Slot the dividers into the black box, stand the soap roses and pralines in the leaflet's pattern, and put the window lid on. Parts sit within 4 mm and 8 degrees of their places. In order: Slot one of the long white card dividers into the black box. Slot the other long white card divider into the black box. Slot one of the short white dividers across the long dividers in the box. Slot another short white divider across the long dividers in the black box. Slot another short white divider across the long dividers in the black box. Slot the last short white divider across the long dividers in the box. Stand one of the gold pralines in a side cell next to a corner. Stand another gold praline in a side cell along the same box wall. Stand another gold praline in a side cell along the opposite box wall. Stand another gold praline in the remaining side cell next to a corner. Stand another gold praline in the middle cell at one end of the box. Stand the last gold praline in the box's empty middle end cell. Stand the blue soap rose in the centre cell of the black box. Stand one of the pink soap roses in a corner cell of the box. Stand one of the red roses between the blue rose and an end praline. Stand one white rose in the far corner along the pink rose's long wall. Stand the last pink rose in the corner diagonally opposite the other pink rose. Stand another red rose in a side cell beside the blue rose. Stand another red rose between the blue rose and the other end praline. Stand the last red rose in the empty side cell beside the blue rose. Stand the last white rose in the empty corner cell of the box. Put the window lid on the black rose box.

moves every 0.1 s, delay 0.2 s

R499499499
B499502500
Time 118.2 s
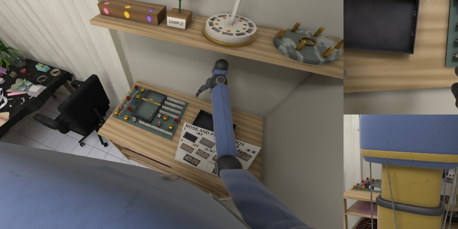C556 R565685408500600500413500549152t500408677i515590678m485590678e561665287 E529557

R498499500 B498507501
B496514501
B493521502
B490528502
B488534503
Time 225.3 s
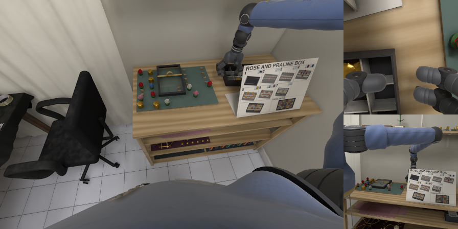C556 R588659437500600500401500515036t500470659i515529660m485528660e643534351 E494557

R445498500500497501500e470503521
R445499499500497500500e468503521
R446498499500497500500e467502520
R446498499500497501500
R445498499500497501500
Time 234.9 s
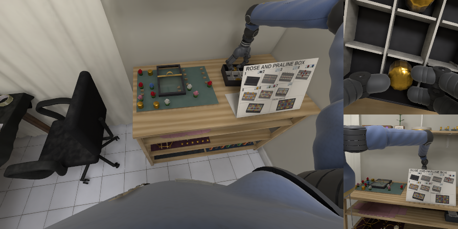C556 R616667465500600500401500484024t500475659i515522660m485520660e627539363 E494557

R499498499t500503499i500497499m500498500
Rt500499500i500499500m500499500
Rt500498500i500502500m500502500
Rt500497500i500503500m500503500
Rt500495500i500506500m500507500
Ri500505500m500507500
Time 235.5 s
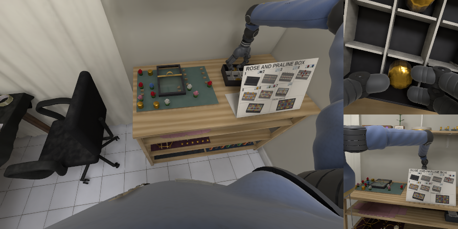C556 R616667465500600500401500484026t500473659i515523660m485520660e627539363 E494557

Rt500498500
Rm500503500
hold
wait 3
R499488499
R497479497
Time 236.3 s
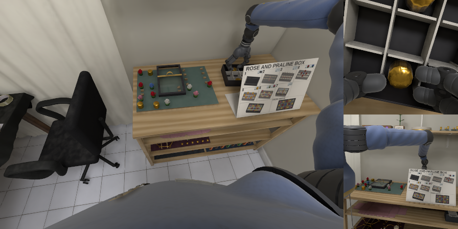C556 R616667465500600500401500484036t500469659i515528660m485528660e627539363 E494557

R487478491
R473482484500501500500
R462489478
R455495473499502500500
R452498472
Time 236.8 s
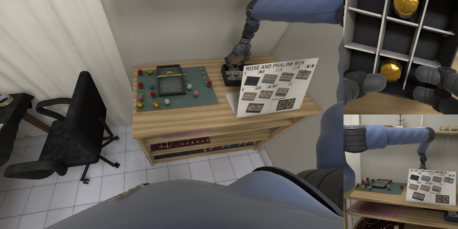C556 R610660462500600501401500484036t500469659i515528660m485528660e631534360 E494557

R451498472499502501500
R452498471500503501500e499501501
R452498471500503500500e496501503
R452498471499503500500e493503505
R452500471499503501500e490503507
